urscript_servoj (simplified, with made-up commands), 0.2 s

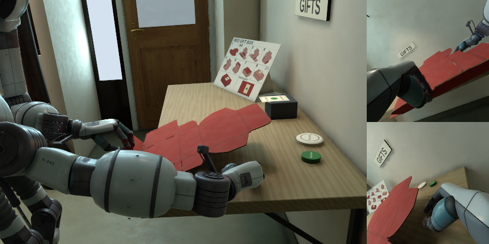R joints 44 21 -19 48 102 -57 -18, 804 -172 30, -12 90 -43, 99 14 1, 11, tips 22 42 153, 29 74 155, 6 74 154. L joints -3 14 -46 117 -67 -62 73, 451 -7 33, 58 9 -81, -79 -16 -59, 0, tips 20 -47 153, 27 -64 154, 7 -66 154. Torso joints 552. Base. Camera 699 -1012 517, -4 93 -36, 100 2 -7
right: servoj([0.7649, 0.3681, -0.3303, 0.8444, 1.7882, -0.9931, -0.3117])
right: rq_move(231)
right: set_thumb([0.022, 0.042, 0.153])
right: set_index([0.029, 0.074, 0.155])
right: set_middle([0.006, 0.074, 0.154])
left: servoj([-0.0584, 0.2437, -0.8009, 2.0451, -1.1652, -1.0793, 1.2695])
left: rq_move(255)
left: set_thumb([0.020, -0.047, 0.153])
left: set_index([0.027, -0.064, 0.154])
left: set_middle([0.007, -0.066, 0.154])
set_torso([0.552])
set_base([0.000, 0.000, 0.0000])

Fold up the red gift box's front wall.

right: servoj([0.7659, 0.3663, -0.3286, 0.8405, 1.7889, -0.9925, -0.3148])
right: set_middle([0.006, 0.073, 0.154])
left: servoj([-0.0431, 0.2213, -0.7812, 2.0755, -1.0678, -1.1164, 1.1674])
left: set_thumb([0.028, -0.077, 0.140])
left: set_index([0.029, -0.047, 0.147])
left: set_middle([0.007, -0.058, 0.149])
set_base([0.000, 0.000, -0.0001])
